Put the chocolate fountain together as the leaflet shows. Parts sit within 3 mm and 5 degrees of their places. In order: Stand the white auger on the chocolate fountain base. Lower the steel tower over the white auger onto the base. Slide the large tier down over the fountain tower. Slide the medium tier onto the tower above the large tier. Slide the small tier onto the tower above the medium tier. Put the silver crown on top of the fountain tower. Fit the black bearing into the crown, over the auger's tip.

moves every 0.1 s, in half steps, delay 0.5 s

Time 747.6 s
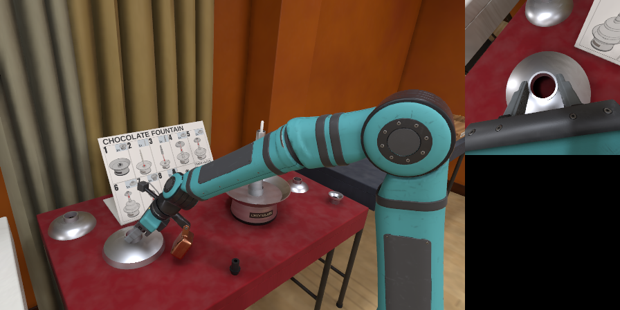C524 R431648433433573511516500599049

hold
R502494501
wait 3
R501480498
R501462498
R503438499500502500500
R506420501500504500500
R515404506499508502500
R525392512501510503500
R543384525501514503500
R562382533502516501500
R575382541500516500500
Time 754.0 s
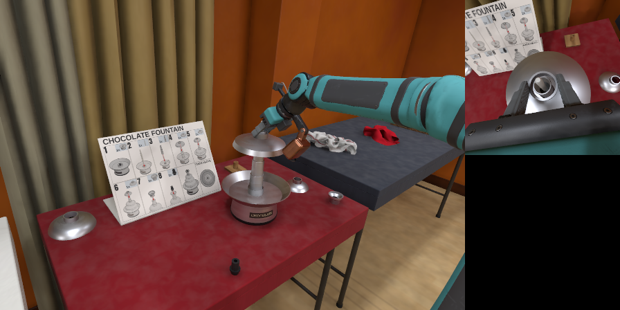C524 R527584487455573552576500565049

R500554496
R500556496
R502560497
R501558498
R501550498
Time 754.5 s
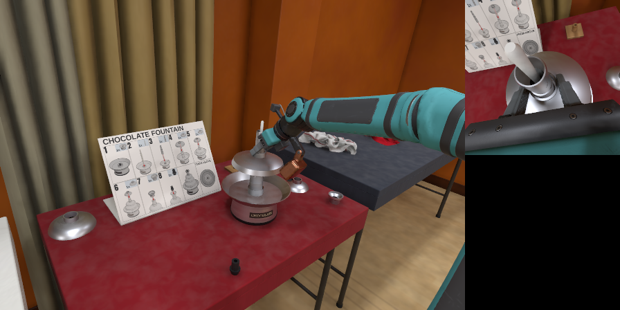C524 R527600487455573552576500565049

R501536498
R501522498
hold
R501500498
hold
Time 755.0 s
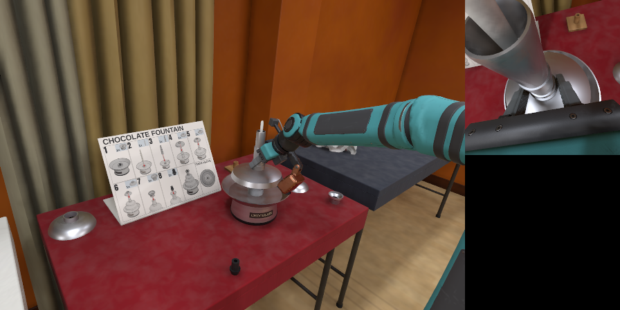C524 R527612487455573552576500565049

hold
R501498498500500500526
hold
hold
hold
hold
